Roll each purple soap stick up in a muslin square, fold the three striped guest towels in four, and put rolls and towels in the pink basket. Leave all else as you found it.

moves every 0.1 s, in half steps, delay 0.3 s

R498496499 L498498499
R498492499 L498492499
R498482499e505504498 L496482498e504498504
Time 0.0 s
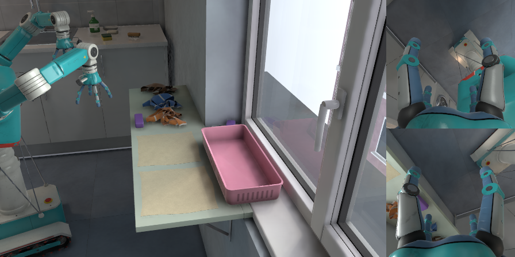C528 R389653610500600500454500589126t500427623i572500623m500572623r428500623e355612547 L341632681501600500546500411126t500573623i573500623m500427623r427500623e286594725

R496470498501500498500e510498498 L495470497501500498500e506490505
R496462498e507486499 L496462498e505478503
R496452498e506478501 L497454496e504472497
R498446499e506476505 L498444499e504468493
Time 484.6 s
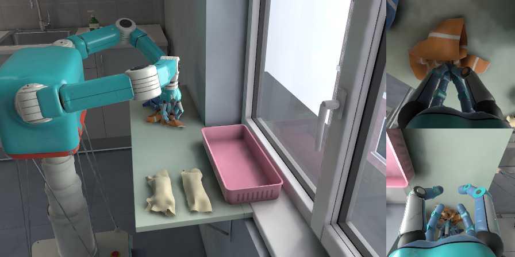C528 R477654569498600509418494558042t500473623i528500623m500528623r473500623e462591494 L470676631499600500597501525000t500506625i509500627m500493628r495500624e418592672

L496458496
L496458498
L496466498
L496478498
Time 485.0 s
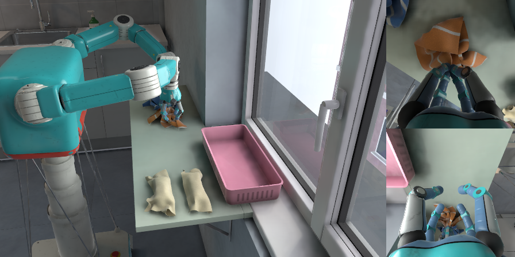C528 R477655569498600509418494558042t500473623i528500623m500528623r473500623e462591494 L469667630499600500597501525000t500506624i508500627m500493628r495500624e416587673

L499488497
hold
L498496499
hold
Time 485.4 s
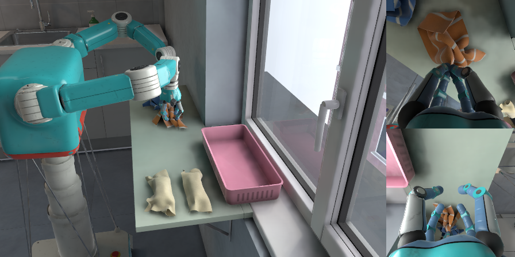C528 R477654569498600509418494558042t500473623i528500623m500528623r473500623e462591494 L469662630499600500597501526000t500506624i508500627m500493628r495500624e416585673

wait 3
R498494490504500502500t500491500i509500500m500509500r491500500 L498482495501500498500
R499492479506500501500t500483500i517500500m500517500r483500500 L497466492502500496500
R500490469510500503500t500477500i523500500m500523500r477500500 L497452487502500492500
R501490462513500502500 L496442485502500492500
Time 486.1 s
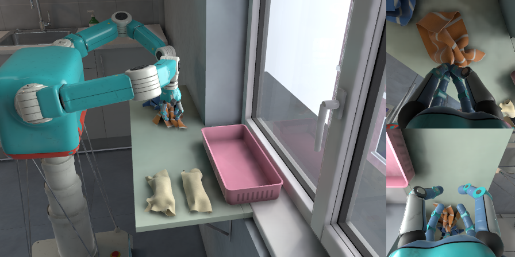C528 R477654569498600509418493557042t500473623i528500623m500528623r472500623e462591493 L469662630500600500597501526000t500506624i508500627m500493628r495500624e415584673

R501490458513500502500 L497436483502500492500e489464495
R501490458513500502500 L497436483502500492500e488460492
R500490460513500502500 L496438482502500492500e489470495
R499488462513500504500 L496438482502500492500e489474495
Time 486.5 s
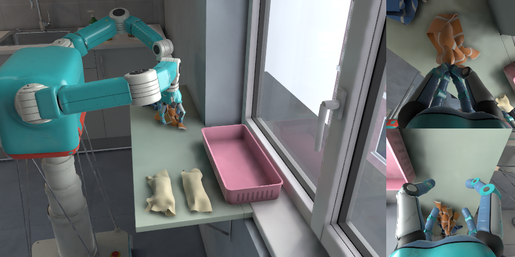C528 R477653563497599516419489557082t500452623i547500624m500547623r453500624e463592484 L469653628504600501597496525000t500506624i508500627m500493628r495500624e414580673

R501488462513500504500 L497436483502500492500e487470496
R501488462513500502500 L496438480502500492500
R499488466513500502500 L496440476503500490500
R499490470514500503500 L497444474503500490500i461500468
